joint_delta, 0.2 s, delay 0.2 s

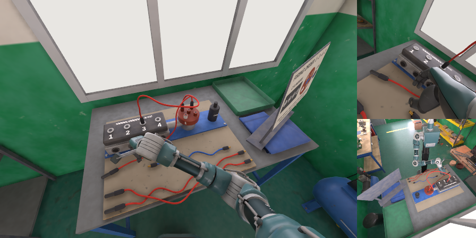R joints 35 9 -62 108 19 -78 45, 432 182 113, -8 17 -98, 87 49 2, 31, tips 15 24 124, 23 70 126, 6 70 125, -10 40 66, -21 39 59. Torso joints 781. Base. Camera 133 -2 681, 67 0 -74, -1 -100 0

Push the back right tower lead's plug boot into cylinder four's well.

R540378414398443494600500t500499500m500500500r500500499l500500500 B500500500
